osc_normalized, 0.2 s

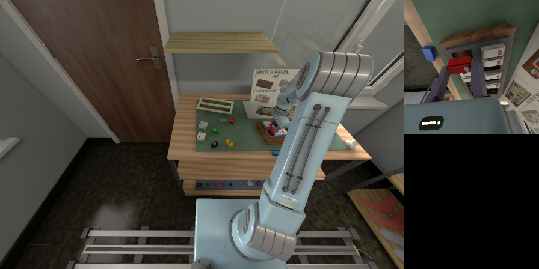R 534 -189 106, 0 1 -100, 99 15 0, 41. Base. Camera 17 186 637, 64 1 -77, 2 -100 0

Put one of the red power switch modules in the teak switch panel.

[-0.003, -0.003, -0.002, 0.000, 0.000, 0.000, 0.13, 0.000, 0.000, 0.000]
